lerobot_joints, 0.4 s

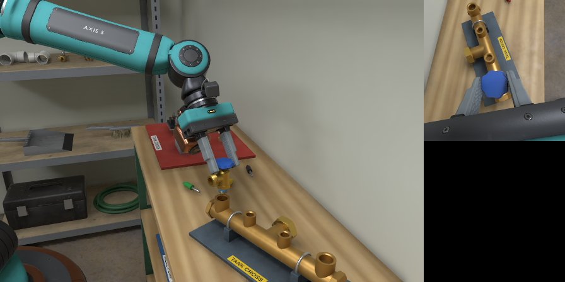R joints 6 -3 109 -37 58 -107, 674 -174 167, 28 -54 -80, -89 -46 1, 40. Camera 581 -829 494, 10 92 -39, 99 -11 0
{"j1.pos": 5.5, "j2.pos": -3.1, "j3.pos": 109.3, "j4.pos": -37.3, "j5.pos": 57.5, "j6.pos": -107.0, "grip.pos": 36}

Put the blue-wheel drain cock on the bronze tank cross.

{"j1.pos": 5.3, "j2.pos": -3.0, "j3.pos": 109.6, "j4.pos": -37.5, "j5.pos": 57.6, "j6.pos": -106.3, "grip.pos": 26}
